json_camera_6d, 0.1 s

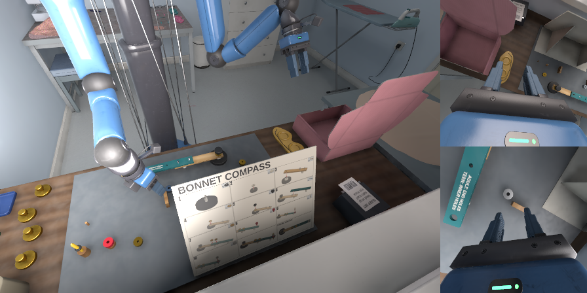R -217 140 663, 23 57 79, 85 29 -45, 44. L 288 -270 713, 29 92 26, -85 37 -38, 45. Base. Camera 689, 4 -66 -75
{"right": {"position": [-0.217, 0.140, 0.663], "rotation": [0.483, -0.772, 0.413, 0.846, 0.290, -0.447], "gripper": 0.044}, "left": {"position": [0.288, -0.270, 0.713], "rotation": [0.446, 0.109, -0.888, -0.847, 0.372, -0.380], "gripper": 0.045}, "base": [0.000, 0.000, 0.000]}

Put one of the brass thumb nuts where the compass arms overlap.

{"right": {"position": [-0.225, 0.168, 0.639], "rotation": [0.276, -0.789, 0.549, 0.950, 0.138, -0.279], "gripper": 0.044}, "left": {"position": [0.288, -0.270, 0.713], "rotation": [0.446, 0.109, -0.888, -0.847, 0.372, -0.380], "gripper": 0.045}, "base": [0.000, 0.000, 0.000]}
